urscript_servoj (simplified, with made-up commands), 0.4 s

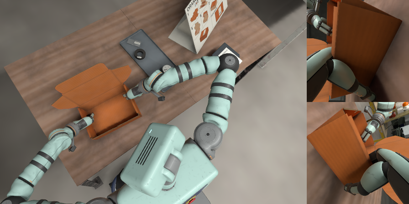R joints 92 78 -80 131 88 -50 8, 453 -130 114, 32 -11 -94, 17 98 -6, 29, tips 13 14 105, 18 55 106, 3 56 108. L joints 63 67 -68 115 97 -20 -53, 491 87 29, 48 -31 -82, 14 95 -28, 32, tips 11 5 105, 17 -40 102, 4 -40 97. Torso joints 178. Base. Camera 119 131 1179, 22 -29 -93, -57 -81 12
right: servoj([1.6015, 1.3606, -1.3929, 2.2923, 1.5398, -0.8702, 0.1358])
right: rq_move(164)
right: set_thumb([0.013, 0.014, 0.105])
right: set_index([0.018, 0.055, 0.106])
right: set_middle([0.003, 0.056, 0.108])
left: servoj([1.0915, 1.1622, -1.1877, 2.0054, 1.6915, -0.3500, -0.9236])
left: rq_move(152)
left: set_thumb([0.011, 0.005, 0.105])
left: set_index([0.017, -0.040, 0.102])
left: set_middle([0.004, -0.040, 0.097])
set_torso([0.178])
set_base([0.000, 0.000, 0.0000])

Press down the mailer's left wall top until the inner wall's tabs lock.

right: servoj([1.5409, 1.5408, -1.3322, 2.1819, 2.1185, -0.7875, -0.4580])
right: rq_move(255)
right: set_thumb([0.015, 0.037, 0.099])
right: set_index([0.017, 0.038, 0.100])
right: set_middle([0.004, 0.041, 0.103])
left: servoj([1.1141, 1.1620, -1.2128, 2.0218, 1.5232, -0.3538, -0.7726])
left: rq_move(140)
left: set_thumb([0.011, 0.005, 0.104])
left: set_index([0.017, -0.035, 0.100])
left: set_middle([0.004, -0.041, 0.102])
set_base([0.000, 0.000, 0.0001])
